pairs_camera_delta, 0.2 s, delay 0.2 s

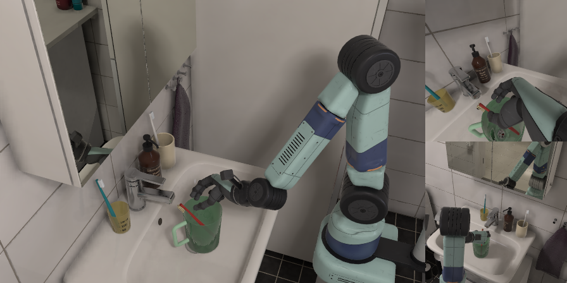R -43 164 1270, -74 57 37, -11 -64 76, 26, tips 15 26 124, 23 68 125, 6 67 126, -10 40 66, -22 40 59. Camera 1015, 0 -77 -64

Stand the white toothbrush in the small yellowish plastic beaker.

position x=-1 y=-90 z=+32 rotation rx=-0.3 ry=+0.0 rz=+9.1 grip=+1 thumb thumb_x=+0 thumb_y=+0 thumb_z=+0 index index_x=+0 index_y=+0 index_z=+0 middle middle_x=+0 middle_y=+0 middle_z=+0 ring ring_x=+0 ring_y=+0 ring_z=-1 little little_x=+1 little_y=-1 little_z=+1
